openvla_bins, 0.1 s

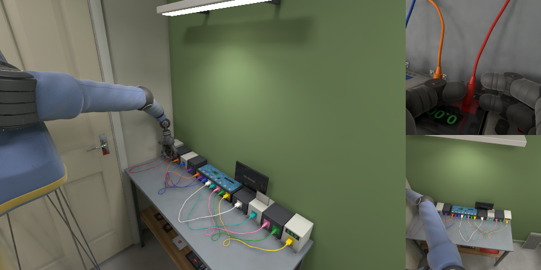R -232 173 1488, 15 97 17, -73 -1 68, 16, tips 0 -20 159, 15 18 160, -15 19 160. Base. Camera 814, 1 -91 -41

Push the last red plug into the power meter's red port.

126 128 127 128 128 128 31 128 128 128 128 128 128 128 128 128 128 128 128
